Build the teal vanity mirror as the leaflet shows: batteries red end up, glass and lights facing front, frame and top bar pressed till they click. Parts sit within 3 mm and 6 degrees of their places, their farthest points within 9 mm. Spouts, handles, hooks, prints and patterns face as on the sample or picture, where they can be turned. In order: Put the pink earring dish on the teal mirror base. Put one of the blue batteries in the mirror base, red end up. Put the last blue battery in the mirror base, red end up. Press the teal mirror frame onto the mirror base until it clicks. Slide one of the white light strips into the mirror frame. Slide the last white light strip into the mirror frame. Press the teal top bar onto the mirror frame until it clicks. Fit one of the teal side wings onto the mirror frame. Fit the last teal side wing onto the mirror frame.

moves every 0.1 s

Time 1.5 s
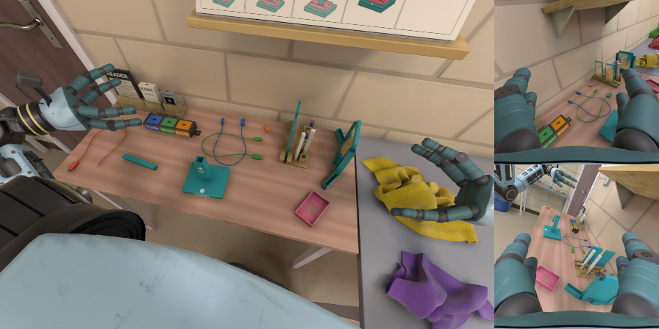C557 R581587293411508546539458582112t519434631i519566631m481566631r481434631e625561194 L436577341584507554553516417112t519566631i519434631m481434631r481566631e426619261 E524557

R499499499 L499500499
B499504504
B498513514
L498500499 B495527529
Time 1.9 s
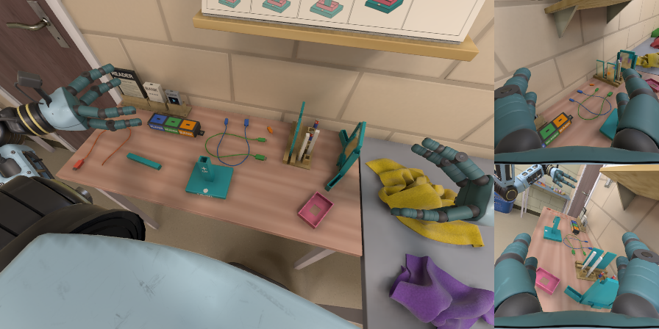C557 R580588293411507546539458582112t519434631i519566631m481566631r481434631e624561193 L436577341584507554553516417112t519566631i519434631m481434631r481566631e426619262 E524557

B492540544
B488551555
B486559563
B485563568
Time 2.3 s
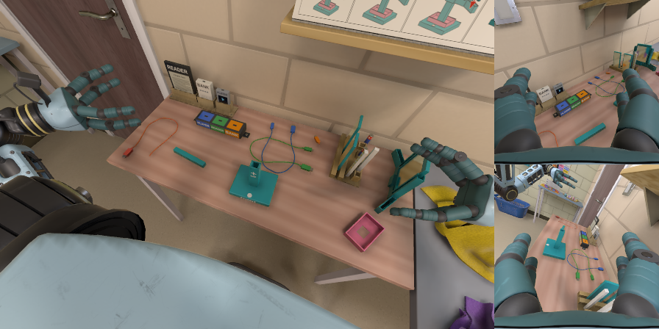C558 R580587293411508546538458582112t519434631i519566631m481566631r481434631e627561190 L436577340584507554553516417112t519566631i519434631m481434631r481566631e430619262 E524557

B485564569
B486561567
B487555561
R501500498 B490546551
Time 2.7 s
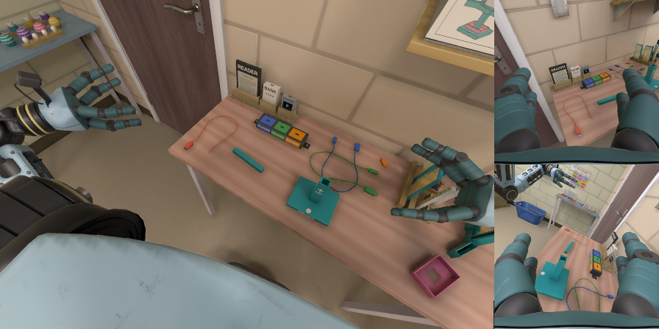C558 R581587292411508546538458582112t519434631i519566631m481566631r481434631e628561191 L436577340584507554553515416112t519566631i519434631m481434631r481566631e431619261 E524557

B492536539
B496523524
B498509510
hold
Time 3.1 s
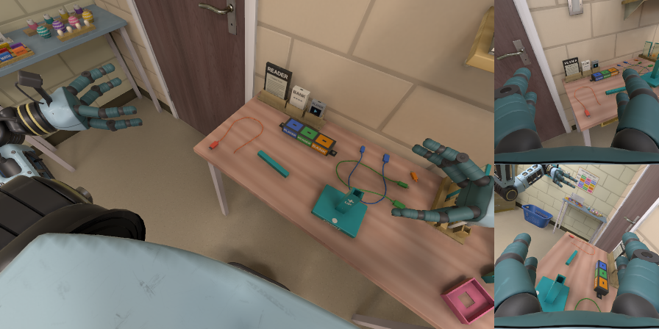C558 R582587292411508546539458582112t519434631i519566631m481566631r481434631e627561194 L437577340584507554553515416112t519566631i519434631m481434631r481566631e428619261 E524557

hold
hold
hold
hold
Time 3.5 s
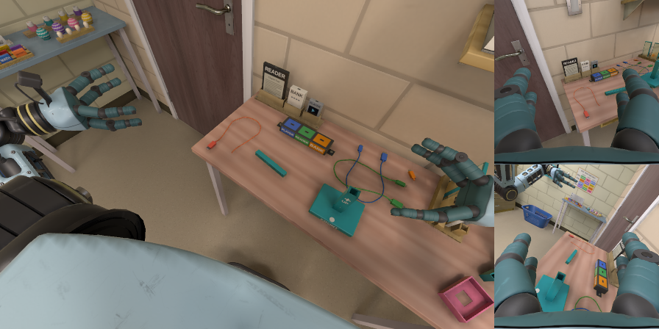C557 R581587293411508546539458582112t519434631i519566631m481566631r481434631e625561194 L436577341584507554553516417112t519566631i519434631m481434631r481566631e426619261 E524557

hold
hold
hold
R499499500
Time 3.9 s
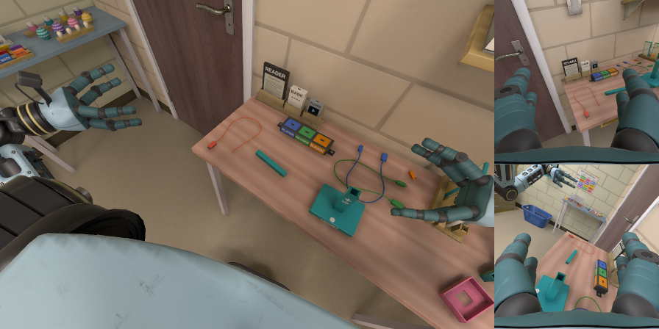C557 R581587293411508546539458582112t519434631i519566631m481566631r481434631e625561194 L436577341584507554553516417112t519566631i519434631m481434631r481566631e426619261 E524557

R496499506501502500500
R492498516502506501500
R488497528503511503500
R484496540503516504500
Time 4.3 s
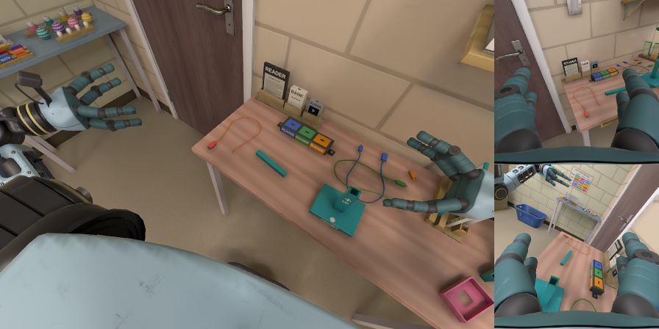C557 R579587297413506550543457580112t519434631i519566631m481566631r481434631e625562196 L436577341584507554553516417112t519566631i519434631m481434631r481566631e426619261 E524557

R481495551503522506500e500521517
R480495558501527507500e499525520
R481496560498531508500e496532521
R485498558495535509500
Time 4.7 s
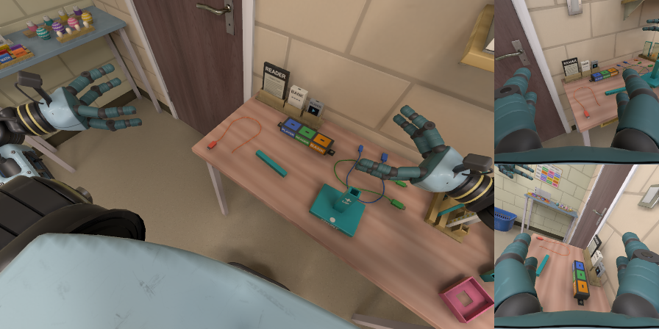C557 R573585317431500572566460563112t519434631i519566631m481566631r481434631e625570202 L436577341584507554553516417112t519566631i519434631m481434631r481566631e426619261 E524557

R489502553491537510500
R494508545486538511500
R497516533481537511500e483544519
R500524520476536511500e479545516
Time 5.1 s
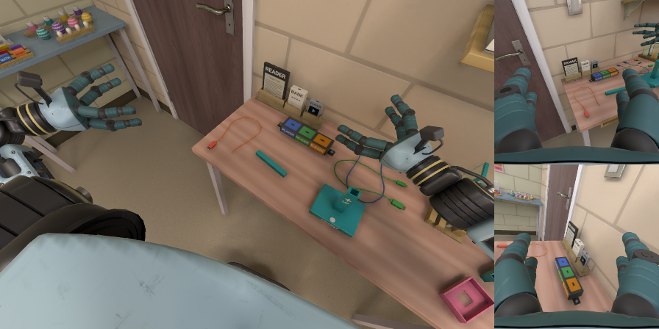C557 R572588331463505593590476537112t519434631i519566631m481566631r481434631e622581209 L436577340584507554553516417112t519566631i519434631m481434631r481566631e427619261 E524557

R501530507473533510500e476544513
R501534495470529509500e475541511
R500535485470524508500e475537508
R499533479472519506500e476533506
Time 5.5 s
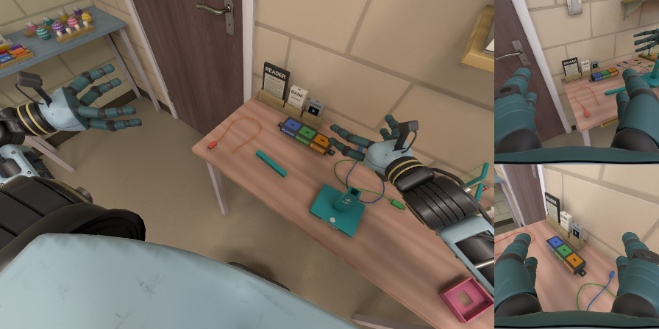C557 R573599331490531595599493513112t519434631i519566631m481566631r481434631e615594212 L436577341584507554553516417112t519566631i519434631m481434631r481566631e427619261 E524557

R498530476475514505500e478527504
R498524477479511504500e482521503
R498518481484507503500e486515503
R498510488490504502500
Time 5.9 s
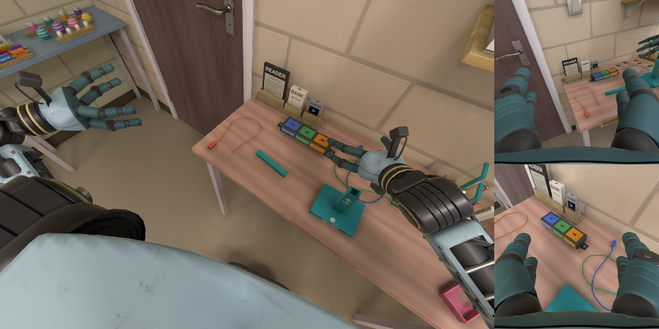C557 R573606325498550586600500502112t519434631i519566631m481566631r481434631e610601213 L436577341584507554553516417112t519566631i519434631m481434631r481566631e427619261 E524557

R499505493
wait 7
R500499498
hold
hold
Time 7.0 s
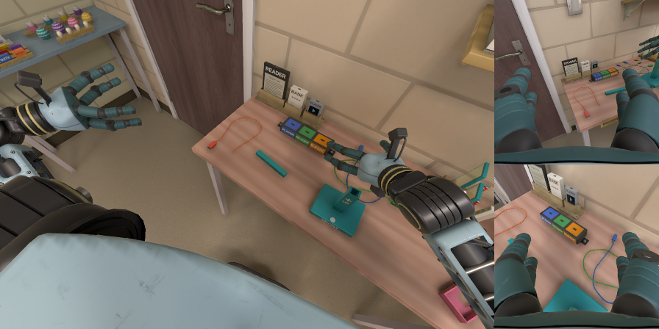C557 R572607323499553585600500501112t519434631i519566631m481566631r481434631e609602213 L436577341584507554553516417112t519566631i519434631m481434631r481566631e427619261 E524557

hold
E498500
E484498
E457495
E422490
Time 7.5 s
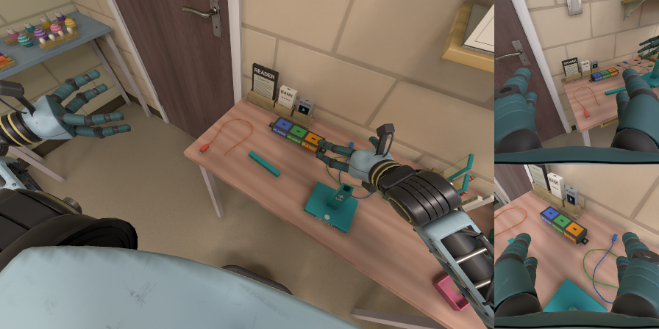C557 R564607329491553584599500510112t519434631i519566631m481566631r481434631e610602223 L427577334579507562560516422112t519566631i519434631m481434631r481566631e424619254 E519557

E389486
E364483
E352482
E353482
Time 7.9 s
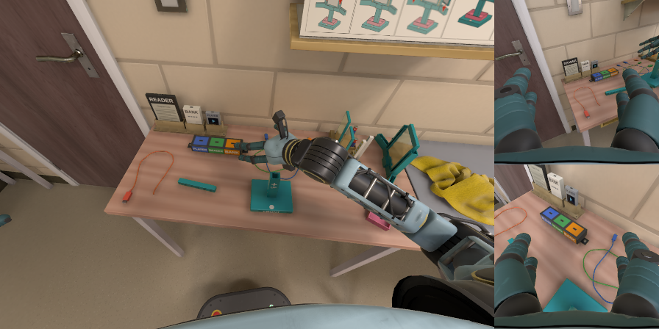C554 R514608345454553571584500554112t519434631i519566631m481566631r481434631e602603271 L389578288542507590589516457112t519566631i519434631m481434631r481566631e422620216 E492553

E368484
E394487
E430492
hold
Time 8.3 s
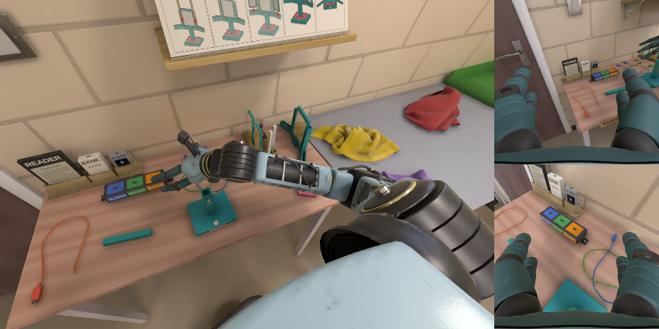C550 R456609335425553540547500588112t519434631i519566631m481566631r481434631e570605314 L376579224493507599599516506112t519566631i519434631m481434631r481566631e440621178 E463550

hold
hold
hold
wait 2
R507499502500499499500t500502500i500498500m500498500r500502500
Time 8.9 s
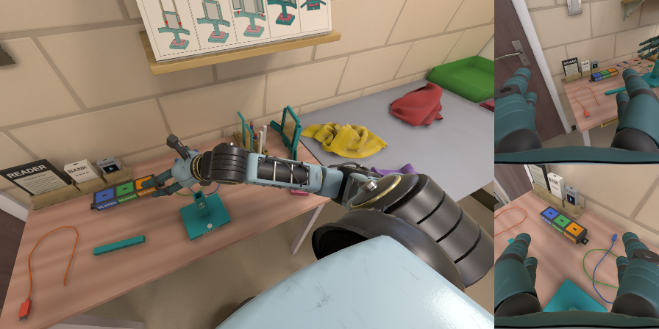C550 R453609334424553537544500590112t519434631i519566631m481566631r481434631e567605316 L376580220490507599598516509112t519566631i519434631m481434631r481566631e442621176 E461550

R514499504500498499500t500504501i500494502m500494502r500506502
R524498507499496498500t500515504i500476505m500476505r500524505
R533498509499495498500t500505501i500493502m500493502r500507502
R543498512499493498500t500515503i500476503m500476503r500524503
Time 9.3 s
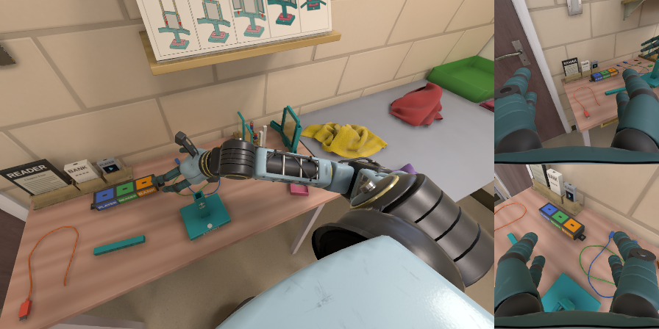C550 R459609335424554535541500591092t519444634i519552635m481552635r481448635e574600317 L376580220490507599598516509112t519566631i519434631m481434631r481566631e442621176 E461550

R550498514499492498500t500500499i500500499m500500499r500500499
R552500514499491498500t500511501i500484501m500484501r500516501e561412503
R551501513500492498500t500489497i500517496m500517496r500483496e549385505
R548504510500491498500t500490497i500516496m500516496r500484496e527359505
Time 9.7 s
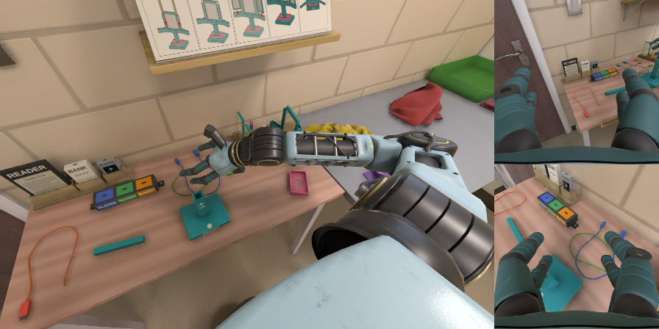C550 R472609339422556529535500594078t519450634i519544635m481544635r481456635e593577318 L376579220490507599598516509112t519566631i519434631m481434631r481566631e442621176 E461550

R552508508500490498500e512364496
R558513507499490497500
R566517509499491497500
R570521510499493497500
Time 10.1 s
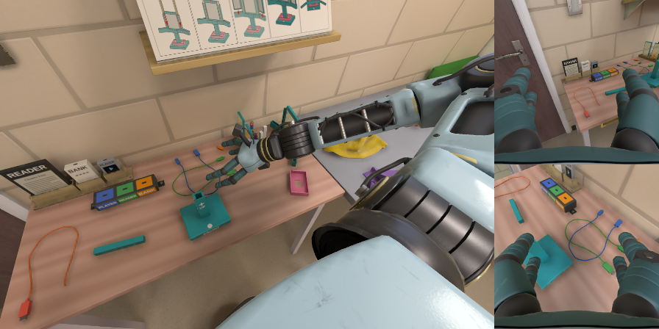C550 R487612342421557521525499597107t519438631i519561632m481561632r481439632e597541315 L376580220490507599598516509112t519566631i519434631m481434631r481566631e442621176 E461550

R570524509499494498500
R568527508500494499500
R565529507500495500500
R563530507500495500500
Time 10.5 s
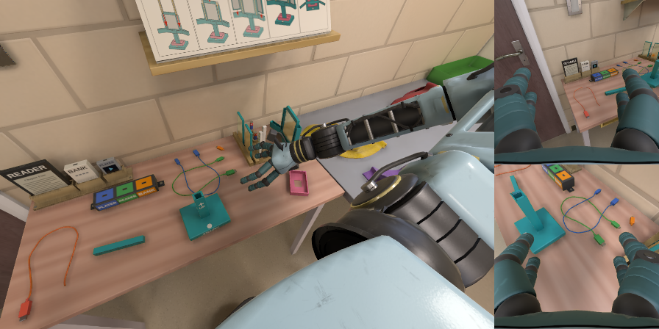C550 R511621345420558514518500598107t519438631i519562631m481562631r481438631e600534308 L376580220490507599598516509112t519566631i519434631m481434631r481566631e442621176 E461550

R563531508500496500500
R563531508501497500500
R561530509501497500500
R558528509
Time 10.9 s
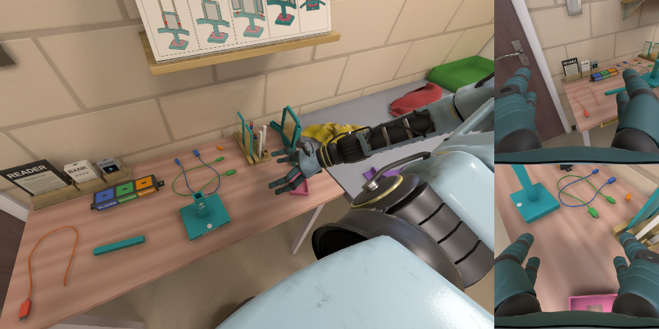C550 R530630347419558512514500599108t519438631i519562631m481562631r481438631e601535306 L376580220490507599598516509112t519566631i519434631m481434631r481566631e442621176 E461550

R553525509500498501500
R547522509500498501500
R540518508
R533515507
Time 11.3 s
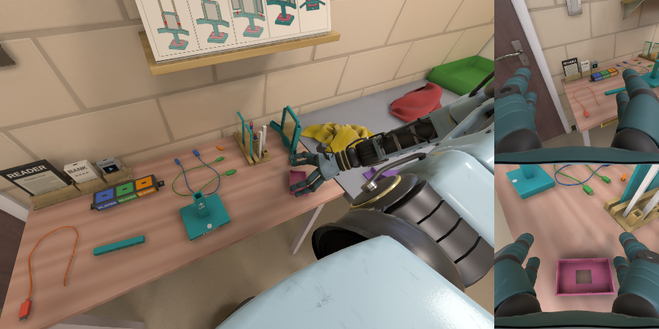C550 R545637350418556510512500599108t519438631i519562631m481562631r481438631e601539308 L376580220490507599598516509112t519566631i519434631m481434631r481566631e442621176 E461550

R524513506500499500500
R517510505500499500500
R509507503
hold
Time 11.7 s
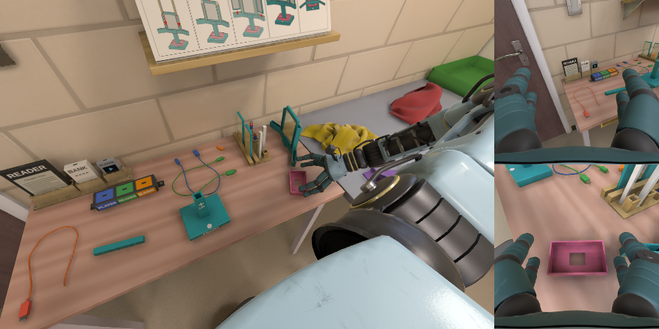C550 R552640352418556509511500599108t519438631i519562631m481562631r481438631e601543310 L376580220490507599598516509112t519566631i519434631m481434631r481566631e442621176 E461550

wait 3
R500499499
hold
hold
R499499499
hold
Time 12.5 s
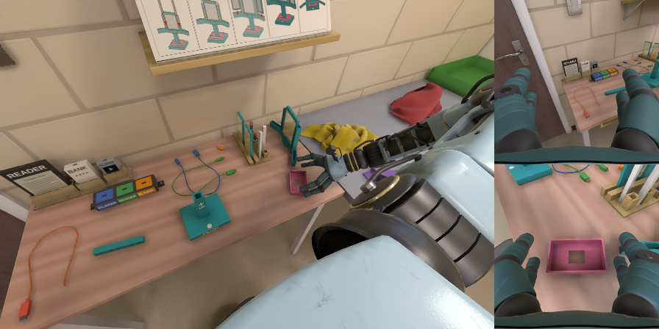C550 R552641352418556509511500599108t519438631i519562631m481562631r481438631e601543310 L376580220490507599598516509112t519566631i519434631m481434631r481566631e442621176 E461550

hold
hold
R497503500
R494506500501499500500
R491510501
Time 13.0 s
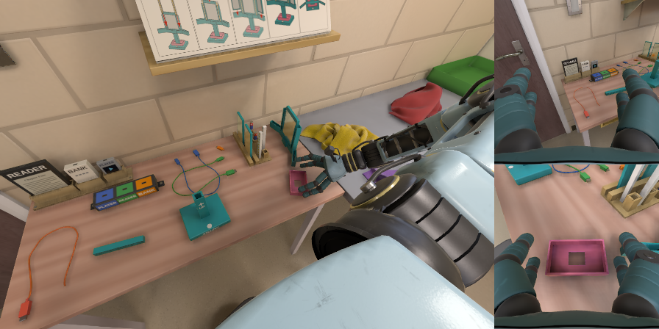C550 R551642352418556508510500599108t519438631i519562631m481562631r481438631e601544310 L376580220490507599598516509112t519566631i519434631m481434631r481566631e442621176 E461550

R490511501
R491510501
R492508500t500506500i500494500m500494500r500506500
R495505500t500505501i500498501m500498501r500502501
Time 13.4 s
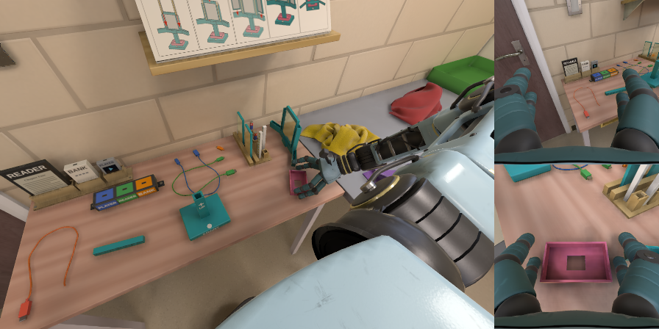C550 R548645353418556508510499600106t519439631i519561631m481561631r481439631e601547311 L376580220490507599598516509112t519566631i519434631m481434631r481566631e442621175 E461550

R498504499t500506501i500491502m500491502r500509502
Rt500505500i500496500m500496500r500504500
Ri500498499m500498499r500503499
Ri500499499m500504499r500496499
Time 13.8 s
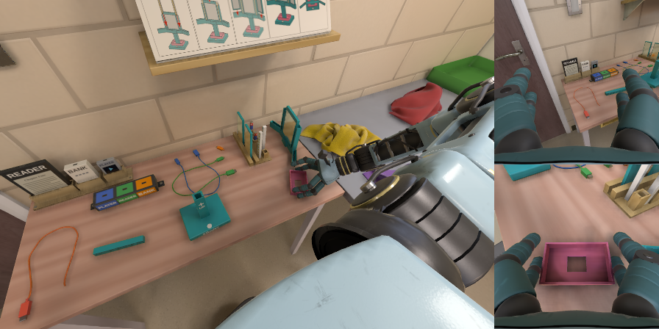C550 R548646353418556508510499600092t519446631i519555632m481556632r481444632e601548312 L376580220490507599598516509112t519566631i519434631m481434631r481566631e442621176 E461550

Rt500502499i500498499
Rt500502500i500496500
R500499500i500498500m500497500r500503500
R500495500t500507501i500490501m500486502r500514502
R499491500t500501500i500499500m500496500r500504500
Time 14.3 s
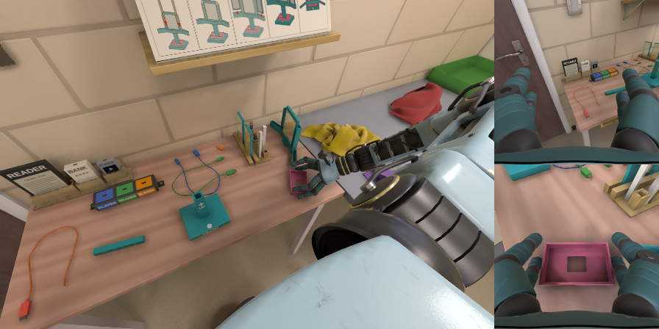C550 R548646353418556508510499600087t519449631i519552631m481558631r481442631e601548312 L376580220490507599598516509112t519566631i519434631m481434631r481566631e442621176 E461550

R496487499500501500500t500499500m500500499r500500499
R491486498500503500500t500503500i500496500m500494501r500506501
R488487498500504500500t500509500i500487500m500485502r500515502
R486489498500504500500t500514500i500479500m500478502r500522502
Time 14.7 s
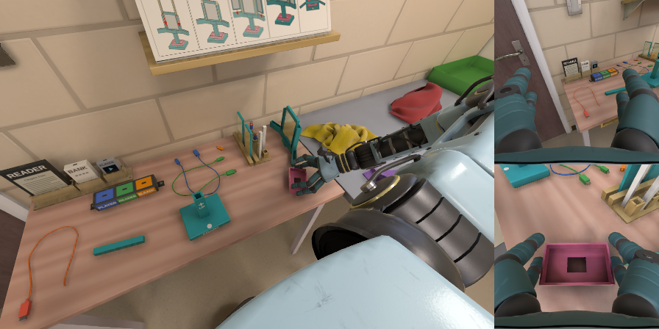C550 R546642353418556510512499599076t519454632i519546632m481555632r481446632e601544311 L376580220490507599598516509112t519566631i519434631m481434631r481566631e442621176 E461550

R490493498500503500500t500495499i500505499m500496499r500504499
Rt500490500
R497498499500501500500m500496499r500504499
Rm500494500r500506500
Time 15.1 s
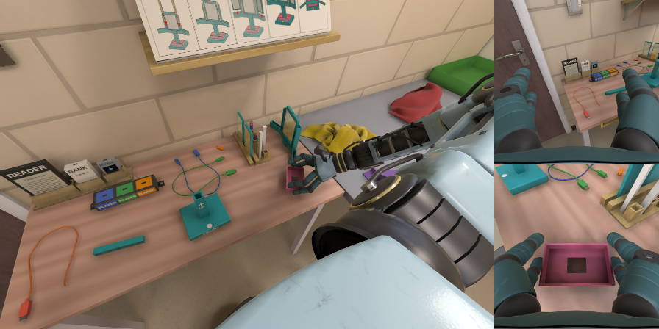C550 R543640352418557512515499599082t519450631i519548631m481555630r481445630e601543310 L376580220490507599598516509112t519566631i519434631m481434631r481566631e442621176 E461550

hold
Rm500493501r500507501
hold
R494497499500502500500m500492501r500508501
R488494499500504499500m500491501r500509501
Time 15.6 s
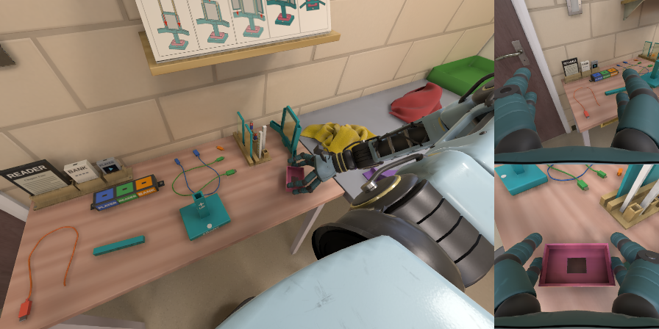C550 R543640352419557513515499599086t519449632i519551631m481554630r481446630e601543310 L376580220490507599598516509112t519566631i519434631m481434631r481566631e442621176 E461550

R478490499500507499500
R469487499500509498500m500490501r500510501
R459483499499512497500m500490502r500510502
R451479498499515496500m500489502r500511502
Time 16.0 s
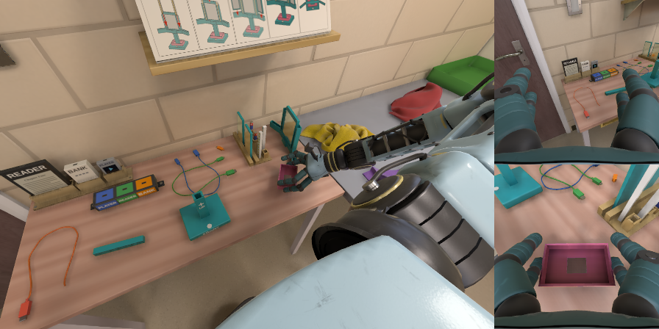C550 R535637353421558520524499597086t519449632i519551631m481554630r481446630e601540308 L376580220490507599598516509112t519566631i519434631m481434631r481566631e442621176 E461550

R445475499498517495500m500488502
R442472498497518495500r500512502
R439470496496519494500m500487502e514537490
R437469495496519494500r500513502
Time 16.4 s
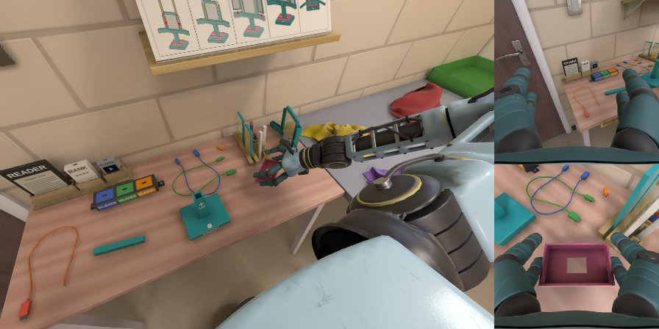C550 R518629353429563532542500591086t519449632i519551631m481554631r481446631e605544305 L376580220490507599598516509112t519566631i519434631m481434631r481566631e442621176 E461550

R436467496496520494500m500486502r500514502
R436465498498522494500
R437465495498523495500r500515501
R438466490498523496500m500485501
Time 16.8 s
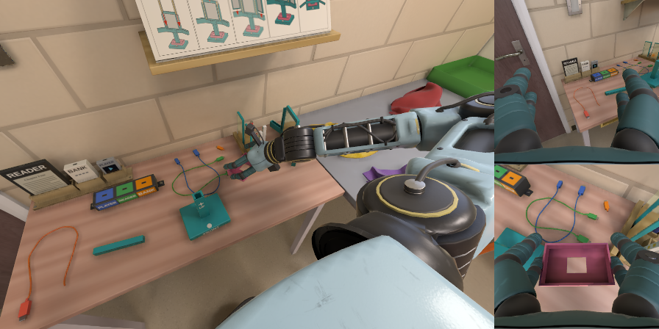C550 R498620352442569543560501580086t519449632i519551631m481554631r481446631e600557314 L376579220490507599598516509112t519566631i519434631m481434631r481566631e442621176 E461550

R439469481499523498500r500516501
R442472473500523499500m500484501
R449478465503521501500m500483501r500517501e416535543
R457483459505519502500e418554526
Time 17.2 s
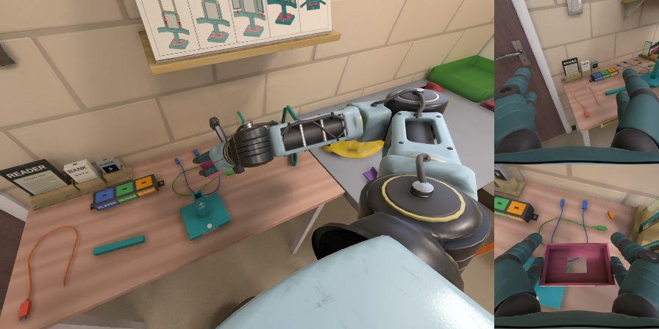C550 R480611346455571555578500563086t519449632i519551631m481554631r481446631e579566331 L376579220489507599598516509112t519566631i519434631m481434631r481566631e442621175 E461550

R467490455506517504500e426570507
R477496453507515505500m500482501r500518501e435576492
R487501456507512506500e448568481
R494505461507509505500m500481501r500519501e461555478
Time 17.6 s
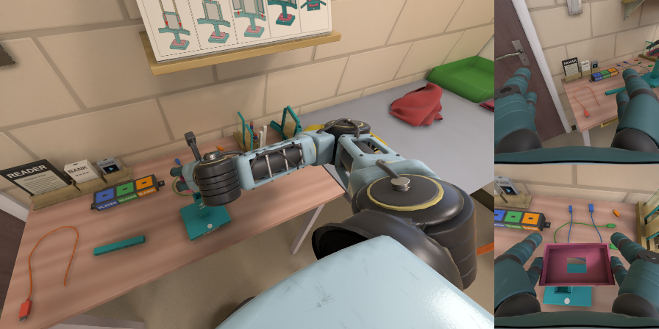C550 R470609333462565566587500550086t519449631i519551631m481554631r481446631e558587332 L376580220489507599598516509112t519566631i519434631m481434631r481566631e442621175 E461550

R498507468507506504500e475540480
R501508477506503503500m500480501r500520501e486527484
R501506485505501502500e494516489
R502504492m500479501r500521501e499508494
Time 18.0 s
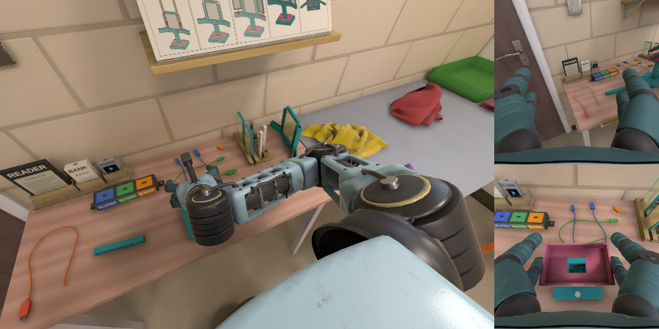C550 R470611325463559572589500546086t519449631i519551631m481554631r481447631e551597327 L376580220490507599598516509112t519566631i519434631m481434631r481566631e442621176 E461550

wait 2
Rm500478500r500522500
hold
Rm500477500r500523500
hold
Rm500476500r500524500
R502500500
hold
